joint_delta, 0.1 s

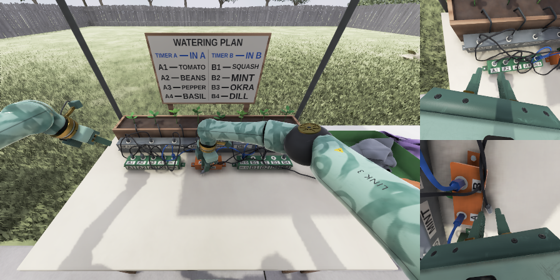R joints 89 0 -107 58 118 -80 145, 541 21 56, -2 9 -100, -91 -41 -2, 24. L joints 70 72 -61 96 101 -73 23, 558 419 194, 47 -16 -87, -34 -94 -1, 34. Torso joints 313. Base. Head 0 43. Camera 159 0 574, 73 0 -68, 0 -100 0

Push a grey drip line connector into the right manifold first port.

R493494500488496503494500 B500500500
